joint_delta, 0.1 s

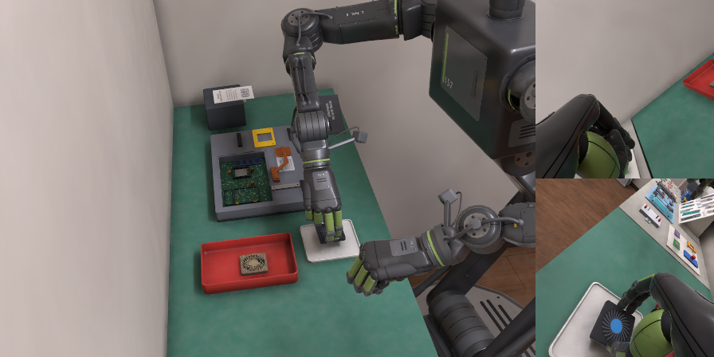R joints 83 26 -107 103 81 -35 -4, 401 36 845, 1 0 -100, 13 99 0, 40, tips 14 19 124, 23 73 125, 6 75 125, -10 42 56, -22 42 51. L joints 35 97 -53 127 33 -18 59, 448 341 977, 40 -12 -91, -88 25 -42, 0, tips 22 -44 81, 17 -48 125, 6 -44 74, -10 -40 66, -22 -39 60. Torso joints 417. Base. Camera 727 1036 1769, -16 -79 -60, -96 25 -8

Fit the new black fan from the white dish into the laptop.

R514505509511514488500485t501512498i500496499m500494498r500500500l500500500 L500500500500500500501500t500499500i500500500m500500500r500500500l500500500 B500500500
